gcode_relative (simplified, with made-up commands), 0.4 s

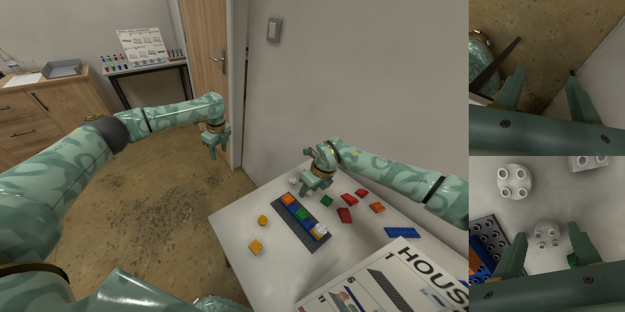R 572 -136 781, 1 0 -100, 72 -70 1, 52. L 588 235 853, 1 0 -100, 94 -34 1, 52. Base. Camera 174 26 1302, 66 23 -71, 32 -95 0

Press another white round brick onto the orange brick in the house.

T1 G91 G1 X-0.4 Y-0.7 Z-3.8 A0.0 B0.0 C0.0 S12.4
